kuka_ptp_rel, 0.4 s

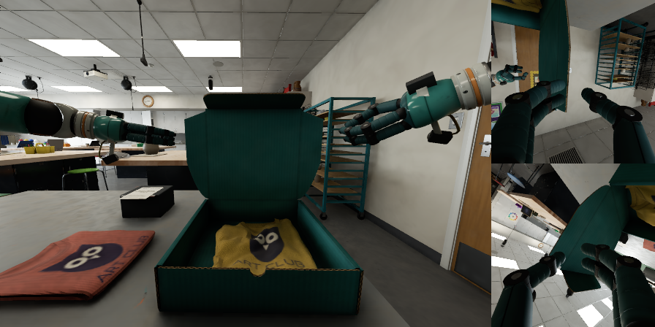R joints 74 104 -64 124 30 -5 -58, 555 -257 267, 78 55 -31, -61 55 -57, 21, tips 0 -20 145, 12 19 146, -12 19 146. L joints 79 70 -62 76 -10 44 1, 652 180 246, 39 -90 -17, 92 40 0, 22, tips 0 20 146, 12 -19 146, -12 -19 147. Torso joints 442. Base. Head -3 8. Camera 197 -5 241, 99 -5 -14, -5 -100 0

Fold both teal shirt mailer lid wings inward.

R: PTP_REL {A1 15.11, A2 -3.25, A3 -20.64, A4 -12.74, A5 -7.59, A6 19.04, A7 14.96}
R: GRIP(22.0)
L: PTP_REL {A1 -0.84, A2 -1.52, A3 1.07, A4 -1.74, A5 0.91, A6 0.99, A7 -1.38}
L: GRIP(21.6)
